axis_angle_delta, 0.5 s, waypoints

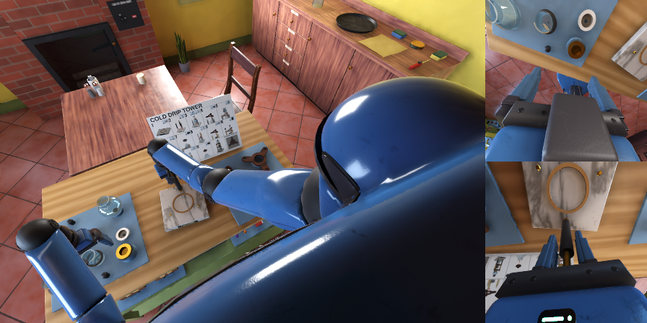R 630 -106 140, 1 1 -100, 11 99 1, 35. L 502 244 222, 0 0 -100, 0 -100 0, 94. Base. Head -40 56. Camera 85 -46 964, 42 -35 -83, -64 -77 0

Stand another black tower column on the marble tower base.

right position: 0.0 0.0 15.0; rotation: 0.95 0.28 -0.12 0.5
left position: 0.0 0.0 0.0
base: 0.0 0.0 0.0
